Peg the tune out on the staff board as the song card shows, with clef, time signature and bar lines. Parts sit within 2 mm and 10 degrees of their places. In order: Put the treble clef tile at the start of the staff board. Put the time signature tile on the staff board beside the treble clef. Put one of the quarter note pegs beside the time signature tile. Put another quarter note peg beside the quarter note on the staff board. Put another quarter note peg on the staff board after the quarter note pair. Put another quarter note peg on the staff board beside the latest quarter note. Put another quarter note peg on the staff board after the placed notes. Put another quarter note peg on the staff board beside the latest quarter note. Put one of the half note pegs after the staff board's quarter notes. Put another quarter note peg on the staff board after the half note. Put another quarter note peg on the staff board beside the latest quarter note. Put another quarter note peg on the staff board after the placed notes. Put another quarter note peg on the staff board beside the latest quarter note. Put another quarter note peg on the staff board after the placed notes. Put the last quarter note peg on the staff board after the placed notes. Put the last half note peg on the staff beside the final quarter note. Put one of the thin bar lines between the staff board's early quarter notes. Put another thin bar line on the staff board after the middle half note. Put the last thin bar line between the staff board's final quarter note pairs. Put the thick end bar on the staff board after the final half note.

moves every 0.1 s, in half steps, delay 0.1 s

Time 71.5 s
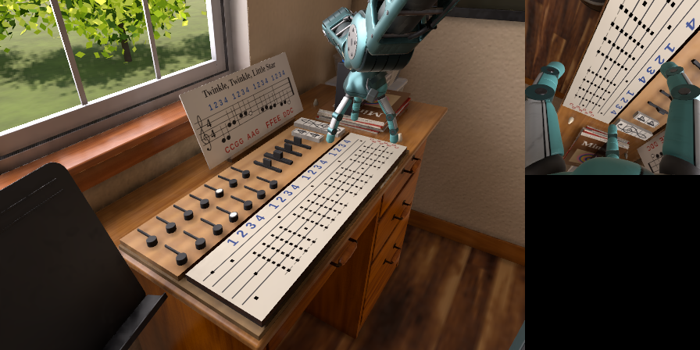C533 R557600455500600500418500557148t500416653i573542653m427542653e545535399

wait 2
R500500502502502500500
R503500508506508501500
R506500513510514500500
R509500517514518500500
R512498522520524501500
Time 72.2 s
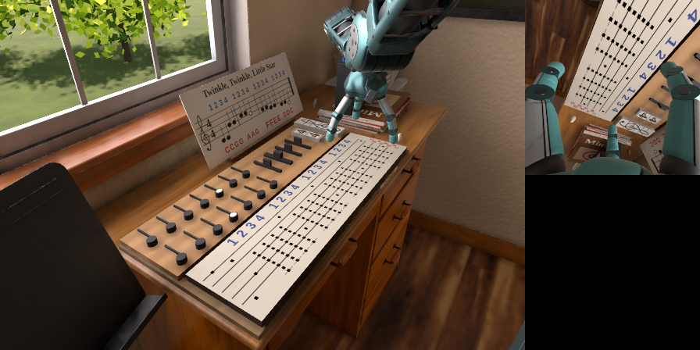C533 R557600457500600505422497562148t500416653i573542653m427542653e546535399

R514498526523530502500
R517496530527534502500
R522492533529540501500
R528490532531546503500
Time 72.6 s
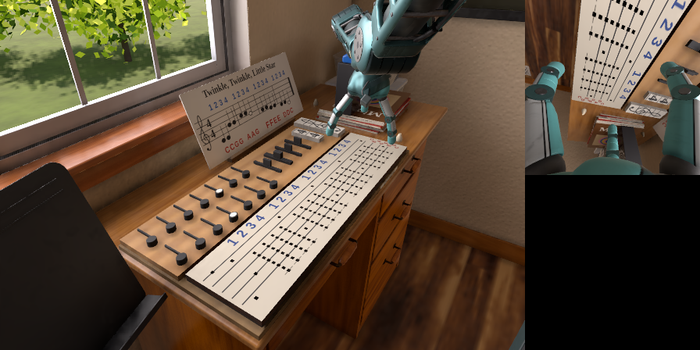C533 R560599462502598519434487574148t500416653i573542653m427542653e548536398

R532488533533552505500
R537486530533556505500
R543482527533560505500
R546478523534566507500
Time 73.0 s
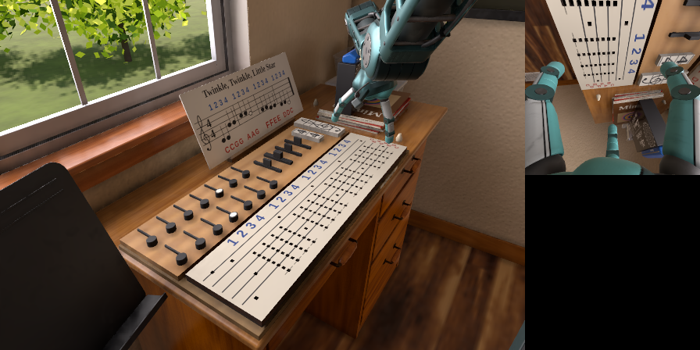C533 R567597469510592539464467587148t500416653i573542653m427542653e551538396

R549476516534570509500
R552476508532574511500
R555476501531576513500
R554476493529578517500
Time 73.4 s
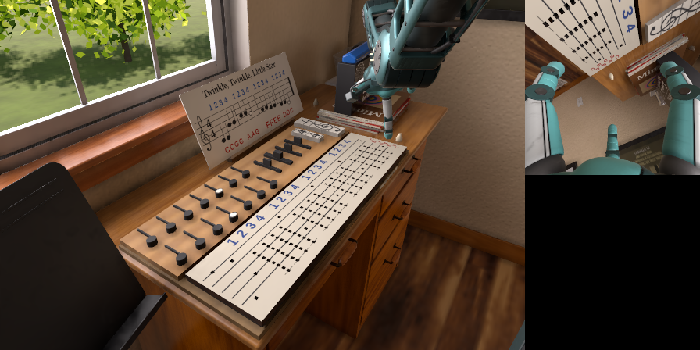C533 R577592473527582550509446584148t500416653i573542653m427542653e555540393

R550478486526578520500
R547480476522580521500
R542482471520580523500
R533486464518578525500
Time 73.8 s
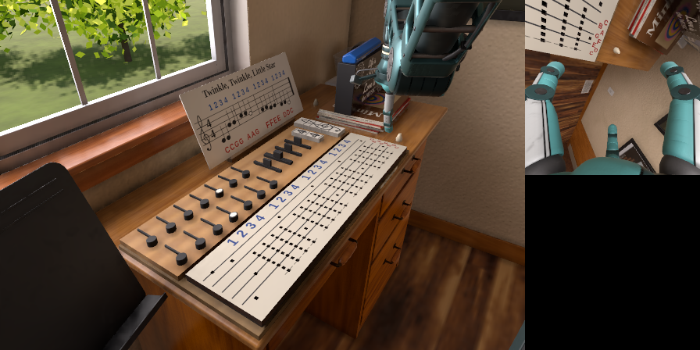C533 R588587470544578545556437554148t500416653i573542653m427542653e560543390

R526488461515576528500
R517490459511574531500
R512492460509572531500
R503492459508568533500
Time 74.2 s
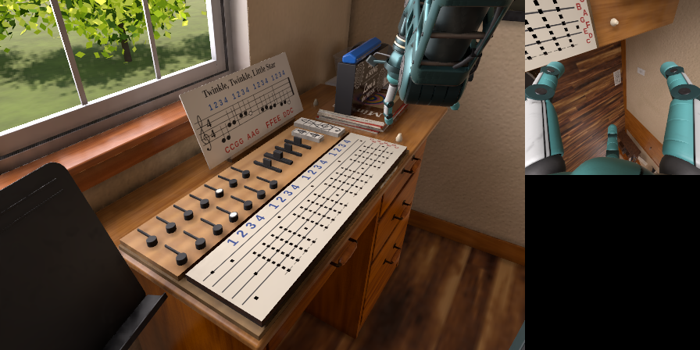C533 R594584461547584525587450502148t500416653i573542653m427542653e564546386

R495492460506562534500
R488492463504558534500
R484490466501554532500
R481488471501550532500
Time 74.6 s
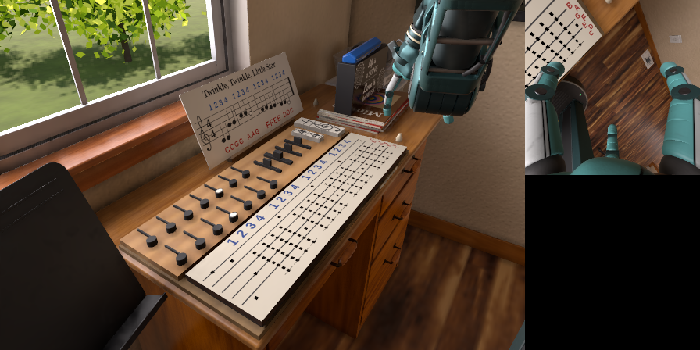C533 R593583454536592512589469466148t500416653i573542653m427542653e566547383

R479490473499544531500
R480488475499538529500
R480488479498532527500
R481488483498528525500
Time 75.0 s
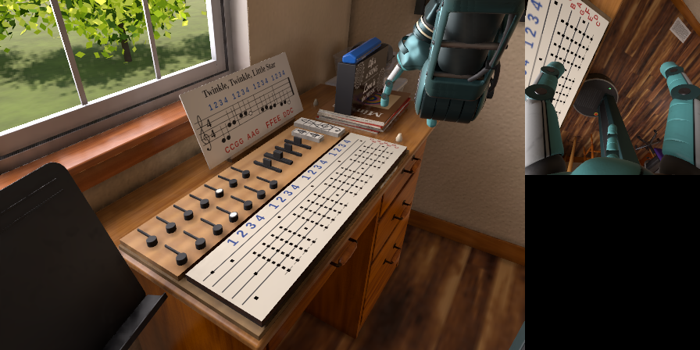C533 R588581448518598503578488439148t500416653i573542653m427542653e568549380

R482490487499522520500
R486490490498518514500
R489492492498514511500
R493494495499508508500
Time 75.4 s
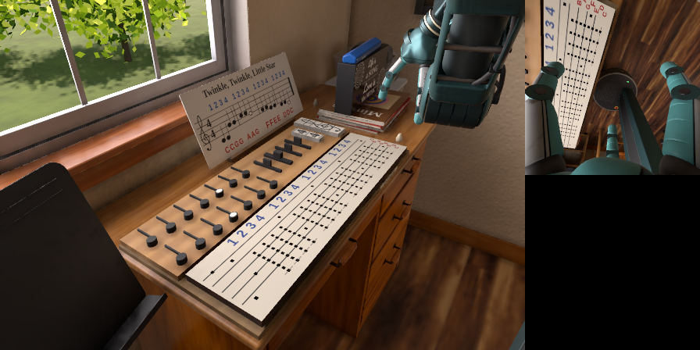C533 R584579445503600500566498425148t500416653i573542653m427542653e569550378

hold
hold
hold
B500500502
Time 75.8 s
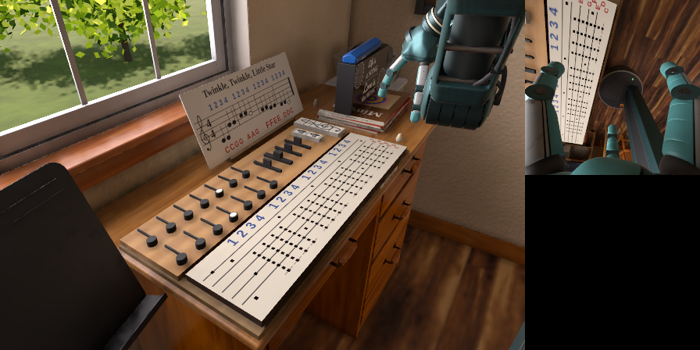C533 R583578444500600500565500424148t500416653i573542653m427542653e569550378

B500500509
B500500520
R498500500 B500500532
R496500501 B500500542
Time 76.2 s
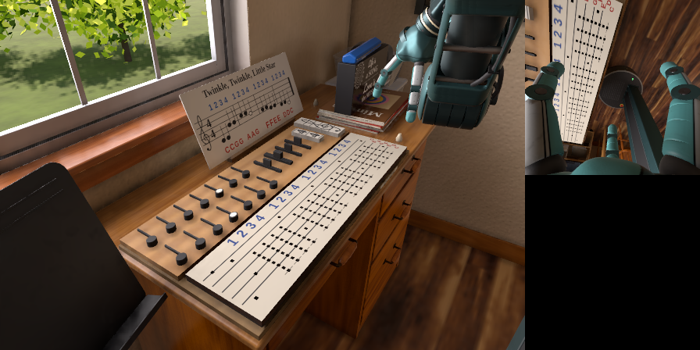C533 R579578445500600500567500426148t500416653i573542653m427542653e568550378

B500500550
B500500559
B500500566
B500500573
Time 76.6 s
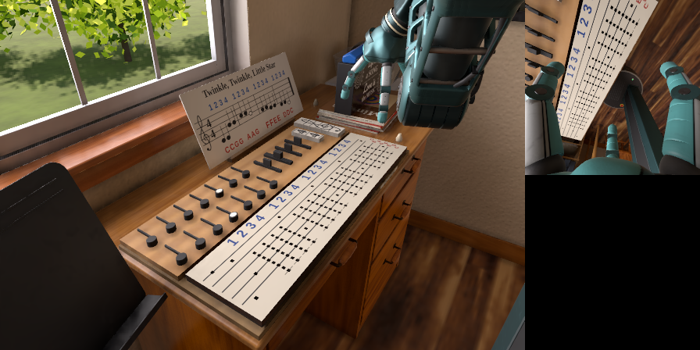C533 R560578446500600500578500437148t500416653i573542653m427542653e560550378

R498500498 B500500578
B500500582
B500500585
B501500586
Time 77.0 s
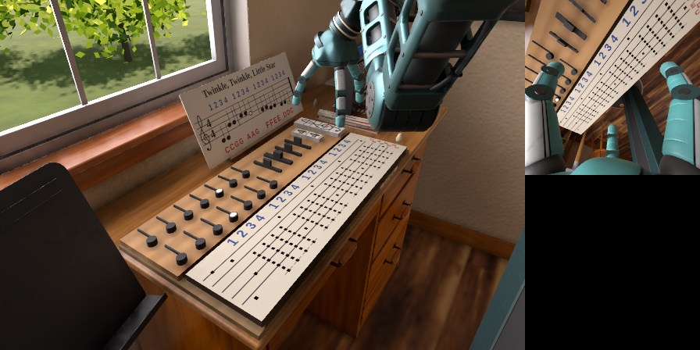C533 R533578442500600500590500456148t500416653i573542653m427542653e548550375

B501500586
B500500584
B500500581
B500500576
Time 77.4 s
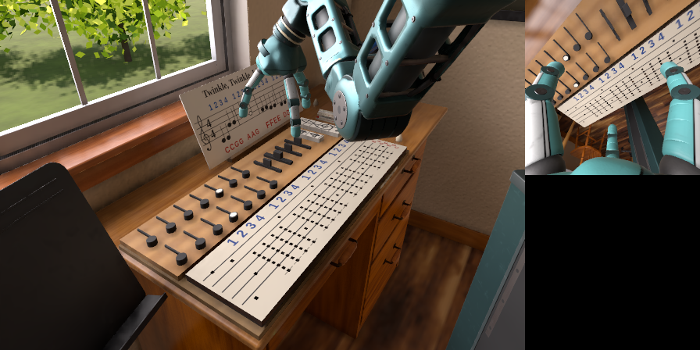C533 R505578431500600500598500479148t500416653i573542653m427542653e536550370

B500500570
B500500564
B500500556
B500500547
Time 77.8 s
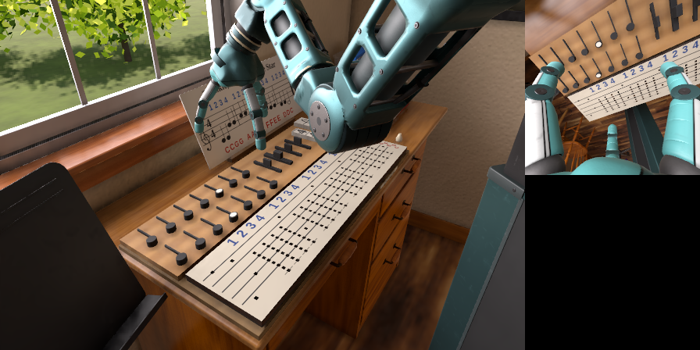C533 R485578417500600500600500498148t500416653i573542653m427542653e527550363

R502500502 B500500537
B500500527
B500500516
R500500502 B499500507
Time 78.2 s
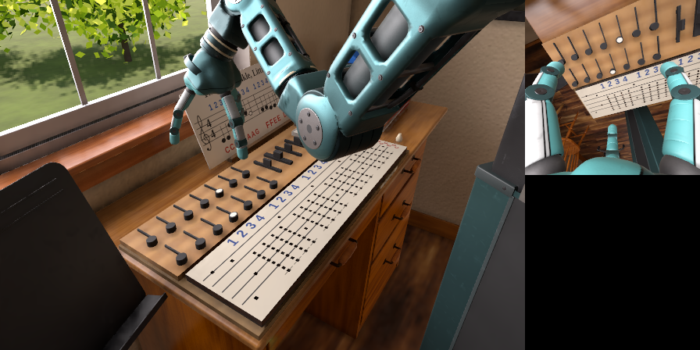C533 R477578409500600500600500508148t500416653i573542653m427542653e523550359

B495500508
B486500518
R502498500 B477499532
B468499545
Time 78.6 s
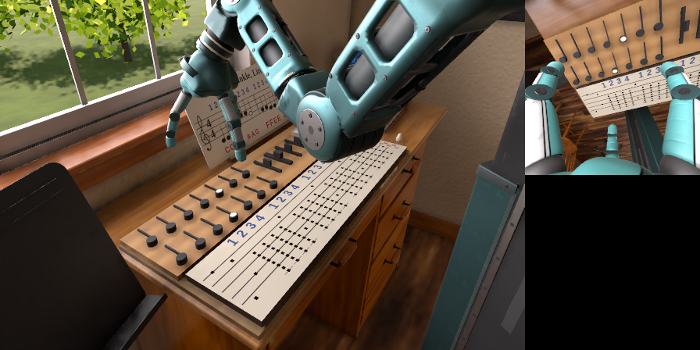C533 R476579407500600500599500512148t500416653i573542653m427542653e524550358

R506496499 B460498555
B453497564
B448497572
B444496576
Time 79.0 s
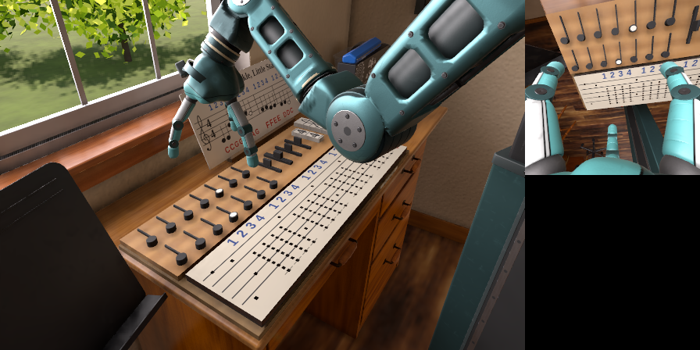C533 R480578397500600500595500530148t500416653i573542653m427542653e536550358

R500502500 B442496580
B440495583
B441495581
B443496578
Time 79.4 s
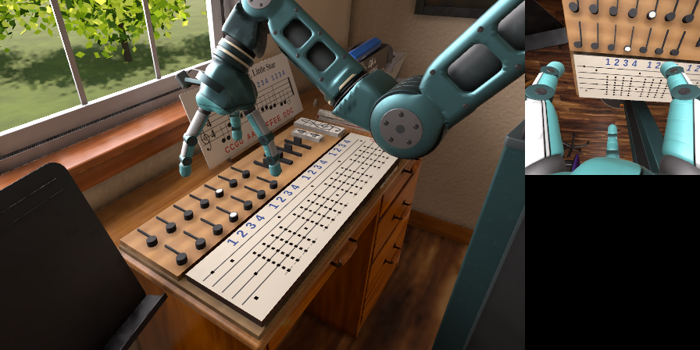C533 R486578387500600500587500549148t500416653i573542653m427542653e547550360

R498500502 B446496573
B451496567
B457497560
B464498548
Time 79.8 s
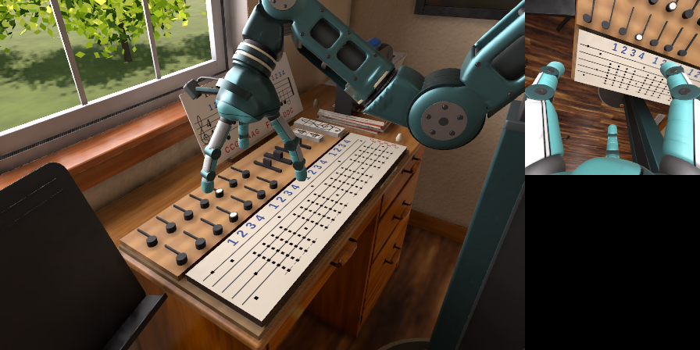C533 R494578379500600500575500566148t500416653i573542653m427542653e560550365

B472498537
R498500498 B481499526
B490499513
R498502500
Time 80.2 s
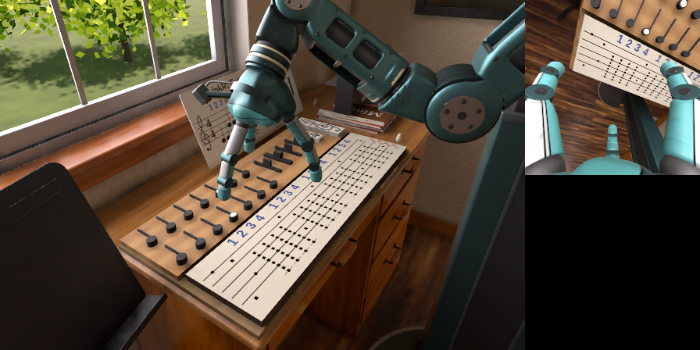C533 R498578377500600500568500573148t500416653i573542653m427542653e566550370

hold
hold
hold
hold
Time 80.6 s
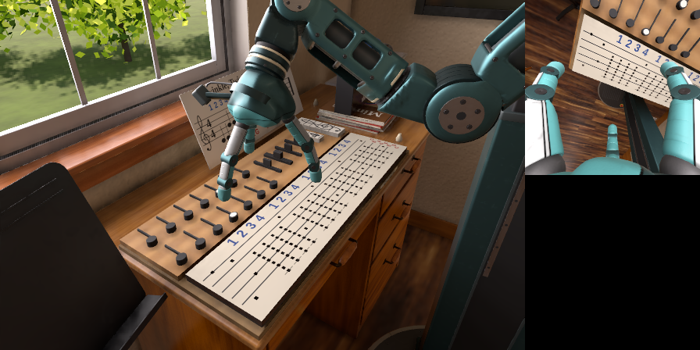C533 R498578376500600500568500573148t500416653i573542653m427542653e566550370

hold
hold
hold
B499500499
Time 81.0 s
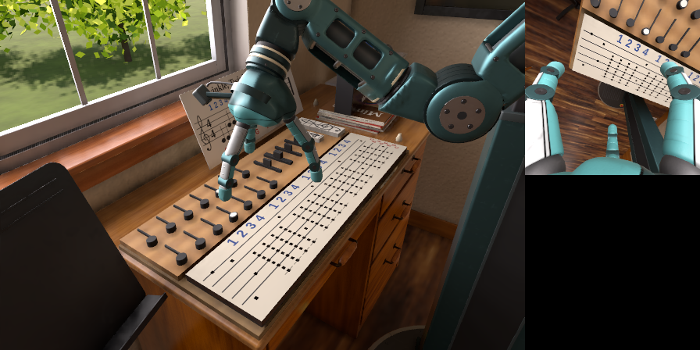C533 R498578376500600500568500573148t500416653i573542653m427542653e566550370

B494500491
B484500477
B472501458
R504498510 B462502441
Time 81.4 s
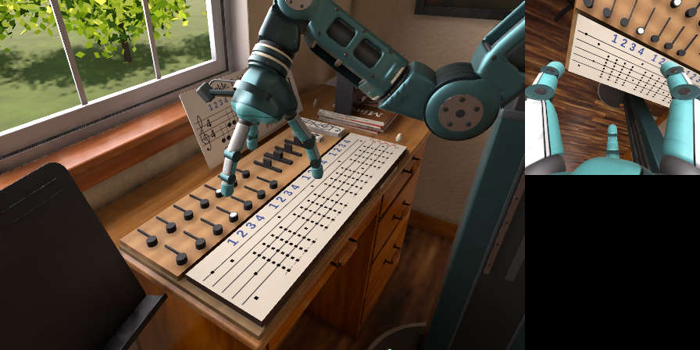C533 R500578382500600501570499572148t500416653i573542653m427542653e567550373

R504498513 B454503429
B449504423
B445505418
B445505418
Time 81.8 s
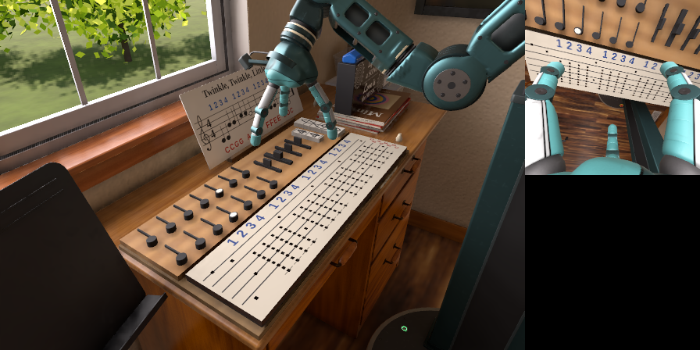C533 R514578423500600500582500557148t500416653i573542653m427542653e578550397

B448505424
B453504431
B460504443
B469503457
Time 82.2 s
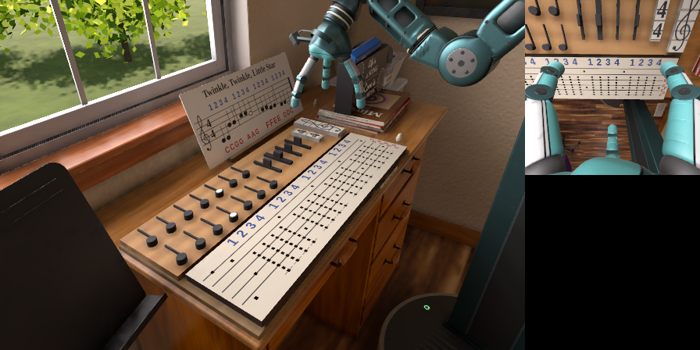C533 R542578465500600500593500537148t500416653i573542653m427542653e600550429

B479502473
R495500493
R494500491
hold
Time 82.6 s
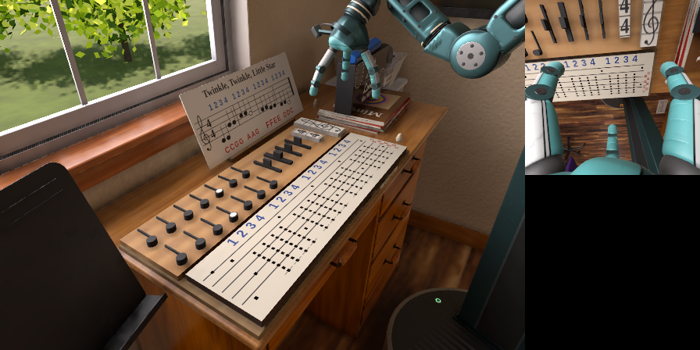C533 R549578472499600500595501532148t500416653i573542653m427542653e605550434

R495502497
hold
hold
hold
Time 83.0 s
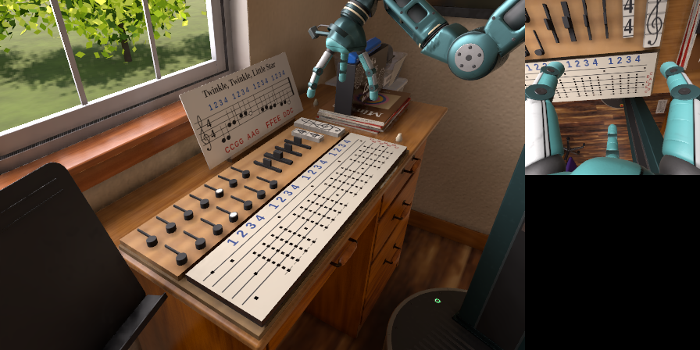C533 R548578471500600500595500532148t500416653i573542653m427542653e605550434

hold
hold
R499502506500498500500t500503500i498499500m502499500 B500500500
R501504520500496500500t500508500i493496500m507496500
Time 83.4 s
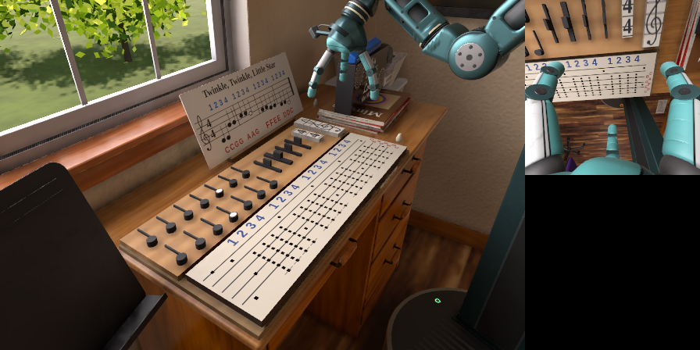C533 R548578472500600500595500532148t500416653i573542653m427542653e605550434

R504504534500496500500t500512500i490494500m510494500
R505506542500496500500t500510500i490495500m510495500
R504504546500494500500t500508500i491495500m509495500
R502506546500494500500t500505500i491495500m509495500
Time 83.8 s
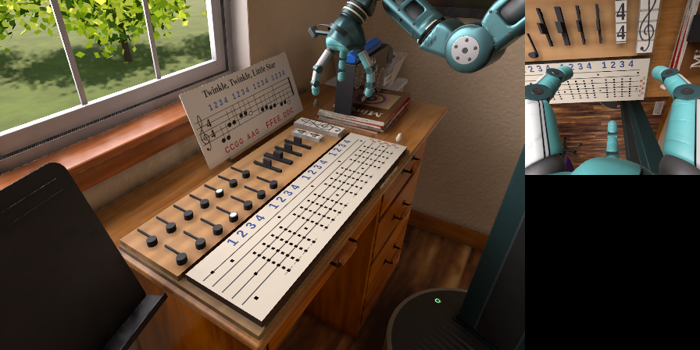C533 R549579479500600500594500535126t500429653i561535653m439535653e604548437

R502504548500494500500t500505500i491495500m509495500
R504504548500494500500t500506500i491495500m509495500
R504504548500494500500t500507500i491495500m510495500
R504504546500494500500t500508500i490494500m510494500
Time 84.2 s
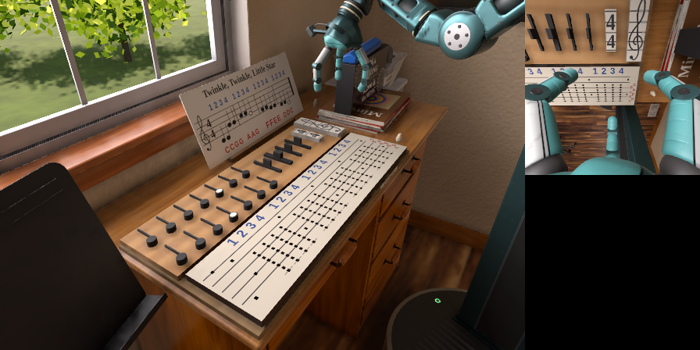C533 R549580489500600500592500539104t500436653i551529653m449529653e603543444

R504504546502494500500t500508500i490494500m510494500
R504504546502494500500t500508500i490494500m510494500
R504506546500494500500t500508500i496497500m504497500
R502504546500496502500t500508500i496498500m504498500
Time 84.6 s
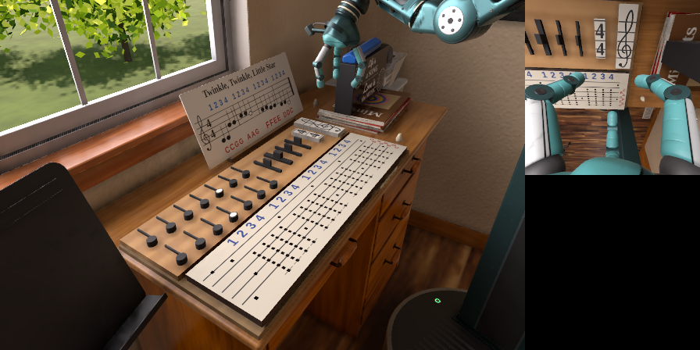C533 R550581498501600500590499543079t500446653i539523653m461522653e602537451

R502504538500496502500t500511500
R503504528500496500500t500505499i490494498m510494498
Rt500501500i499499500m501499500
Rt500504499i498499499m502499499
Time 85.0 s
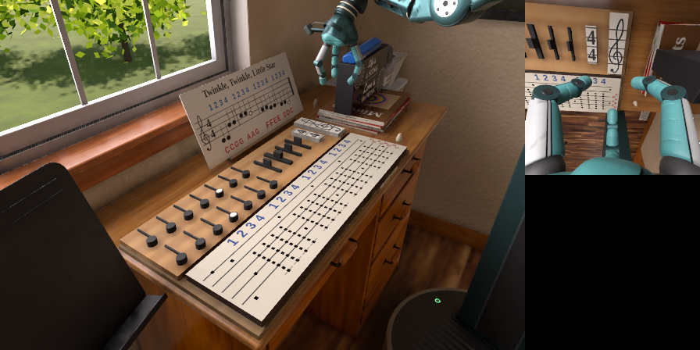C533 R550582505500600499589500546064t500456652i533519652m467519652e601530457

R500500498t500503500i504502500m496502500
Rt500502500
R500502500
R500508500e500508498
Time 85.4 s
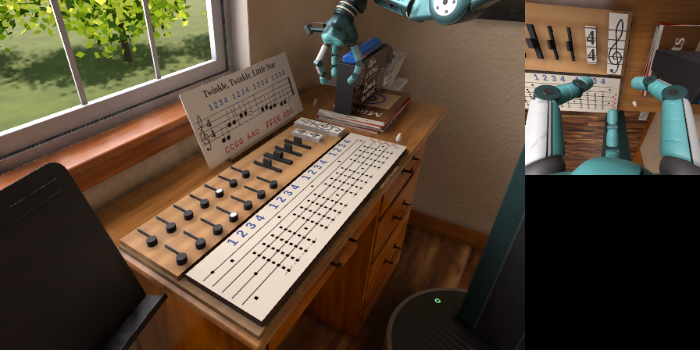C533 R550582505500600500589500546067t500458652i536521652m464521652e601529458

R500520500e500522498
R500534500e500536498
R500546500e500544500
R500556500e500548498
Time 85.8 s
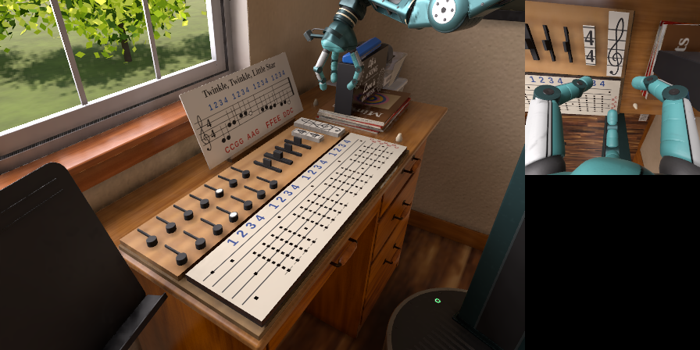C533 R550588505500600500589500546067t500458652i536521652m464521652e601533458

R500558500e500548498
R500550500e500548498
R500546500e500548498
R500544500e500548498
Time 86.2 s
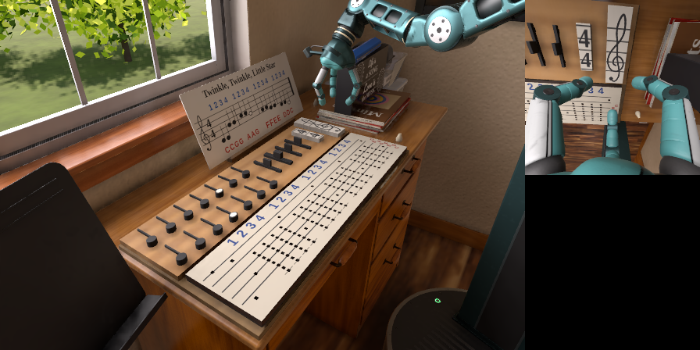C533 R550600505500600500589500546067t500458652i536521652m464521652e601545458

R500546498e500548498
R500544500e500546498
R500546500e500546498
R500546500e500546500
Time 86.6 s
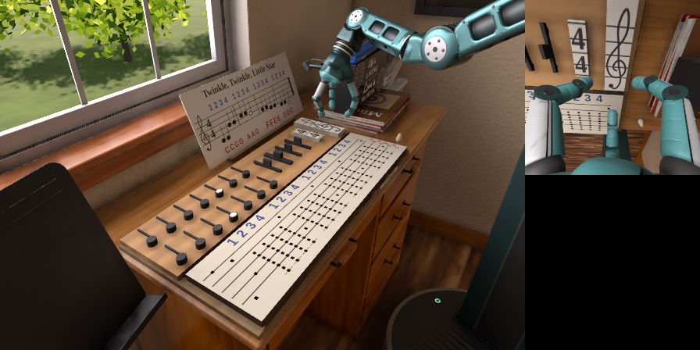C533 R550609505500600500589500546067t500458652i536521652m464521652e601554458

R500542500e500548498
R500534500e500548500
R500520500
R500506500
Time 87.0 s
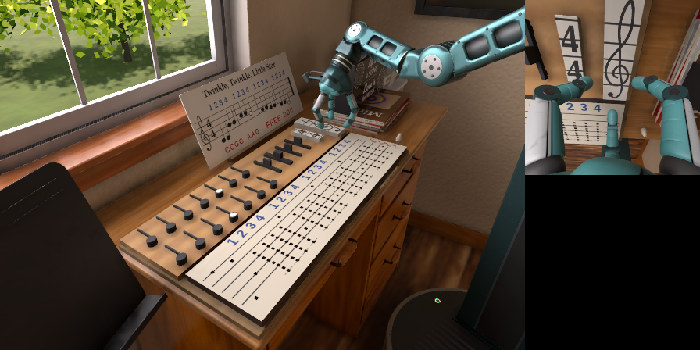C533 R550616505500600500589500546067t500458652i536521652m464521652e601562458

hold
hold
hold
hold
R505524503t500505500i496498500m504498500
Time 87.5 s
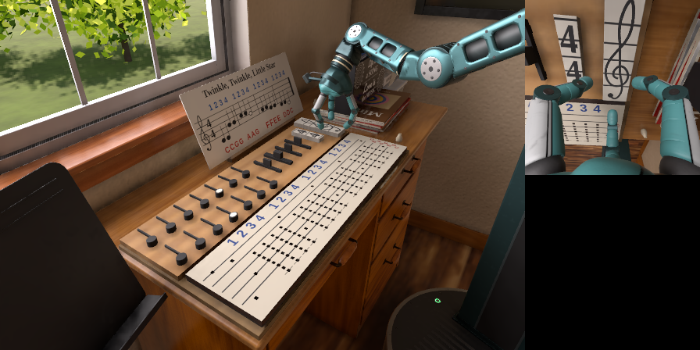C533 R550616505500600500589500546067t500458652i536521652m464521652e601563458

R509542507
R509534507t500505500
R503512504t500505500i496498500m504498500
Rt500505500
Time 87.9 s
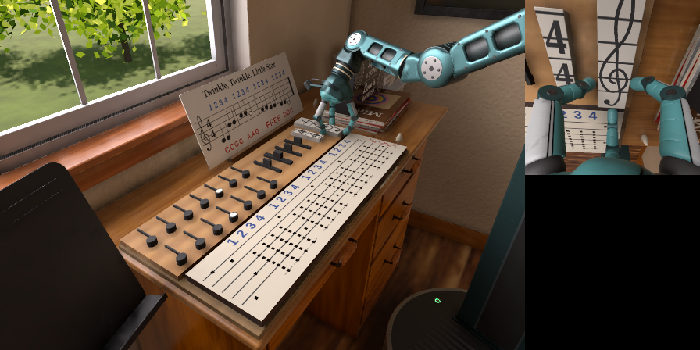C533 R551622506500600499589500546058t500464652i533519652m468519652e601562458

Rt500505500i497498500m503498500
Rt500499500i501500500m503498500
Rt500505499i494497499m505497499
Rt500515495i482490494m517490494
R500498500t500524490i472483487m526485487
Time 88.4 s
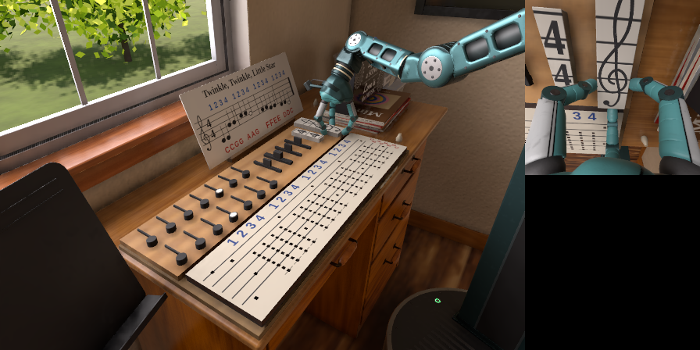C533 R551622506500600500589500546052t500467653i531518652m471517652e601563458

R500486500t500525489i470482484m529483485
R500472500m527484486
R499464494
R493460483
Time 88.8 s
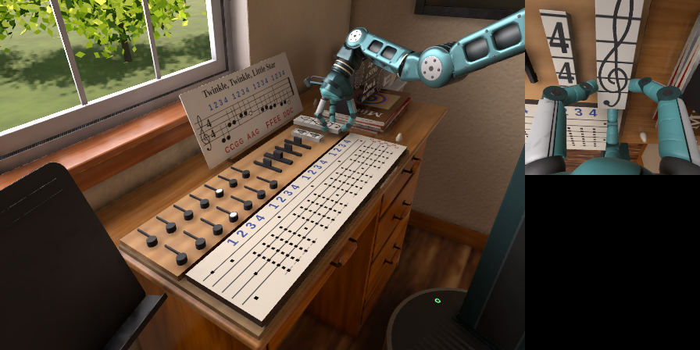C533 R551619506500600500589500546048t500468652i529517652m473515651e601563458

R485464460
R476468439
R470482418
R464492405
